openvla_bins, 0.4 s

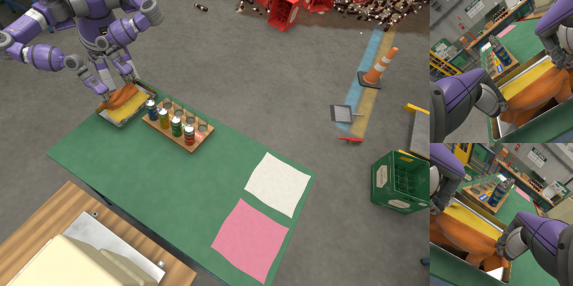R -570 -233 1208, -2 55 83, 83 47 -29, 0, tips 12 36 123, 21 43 123, 4 46 125, -13 47 122. L -487 -342 1281, -1 55 83, -83 -47 30, 0, tips 18 -36 123, 17 -48 125, 5 -42 123, -13 -47 122. Base. Camera 1035, 6 -53 -85

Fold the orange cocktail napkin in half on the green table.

140 140 133 123 134 124 0 128 128 128 128 128 128 128 128 128 128 128 128 139 139 133 125 133 125 0 128 128 128 128 128 128 128 128 128 128 128 128 128 128 128
